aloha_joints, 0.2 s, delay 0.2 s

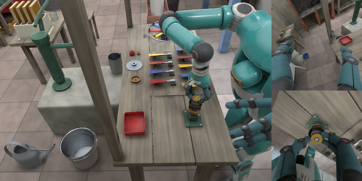R joints 100 41 -67 116 95 -94 161, 355 -17 973, -2 0 -100, 44 -90 -1, 29, tips 0 -26 145, 12 19 146, -12 20 146. L joints 41 86 26 125 -93 75 -87, 462 300 1268, 84 -33 -42, -50 -77 -39, 126, tips 0 75 145, 12 -74 147, -12 -74 147. Torso joints 458. Camera 715 518 1657, -13 -69 -71, -96 27 -9
[0.707, 1.499, 0.449, 2.188, -1.631, 1.302, -1.512, 1.00, 0.000, 0.075, 0.145, 0.012, -0.074, 0.147, -0.012, -0.074, 0.147, 1.739, 0.707, -1.167, 2.026, 1.657, -1.643, 2.812, 0.23, 0.000, -0.026, 0.145, 0.012, 0.019, 0.146, -0.012, 0.020, 0.146, 0.458]

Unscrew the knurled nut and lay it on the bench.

[0.707, 1.499, 0.449, 2.188, -1.631, 1.302, -1.512, 1.00, 0.000, 0.075, 0.145, 0.012, -0.074, 0.147, -0.012, -0.074, 0.147, 1.738, 0.707, -1.165, 2.026, 1.657, -1.645, 2.760, 0.07, 0.000, -0.008, 0.139, 0.012, 0.005, 0.141, -0.012, 0.006, 0.142, 0.458]
